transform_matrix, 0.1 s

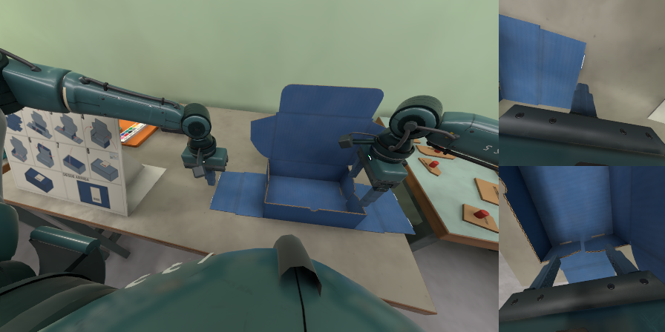R 431 -213 84, 1 0 -100, 100 8 1, 85. L 400 200 39, -1 0 -100, -8 100 0, 0. Base. Head 12 46. Camera 106 18 443, 68 14 -72, 21 -98 0
right matrix: -0.078 0.997 0.014 0.431 0.997 0.078 -0.001 -0.213 -0.002 0.014 -1.000 0.084; gripper: 0.085
left matrix: -0.997 -0.082 -0.007 0.400 -0.082 0.997 -0.004 0.200 0.008 -0.004 -1.000 0.039; gripper: 0.000
base: 0.000 0.000 0.000
head: 0.210 0.804

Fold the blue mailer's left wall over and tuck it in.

right matrix: -0.079 0.997 0.004 0.431 0.997 0.079 -0.005 -0.215 -0.005 0.004 -1.000 0.069
left matrix: -0.997 -0.078 -0.007 0.401 -0.078 0.997 -0.001 0.199 0.007 0.000 -1.000 0.011
